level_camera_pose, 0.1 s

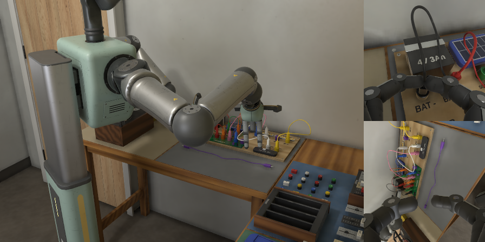R 245 566 1279, 21 71 68, -10 71 -70, 16, tips 0 -18 129, 23 102 130, 0 16 131, -23 102 129. L 114 789 1832, 67 52 53, 62 0 -79, 0, tips 0 9 127, 23 -96 135, 0 -8 130, -23 -95 135. Base. Camera 849, -1 40 92, 100 3 0
R561641570521571568490571430016t500500500i500500500m500500500r500500500 L529697708567552553562500421000t500500500i500500500m500500500r500500500 B500500500

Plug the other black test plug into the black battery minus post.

R561641570520571568490570430016i500501499 L528699708566553553561501421000t500498500i500499499m500506498r500498499
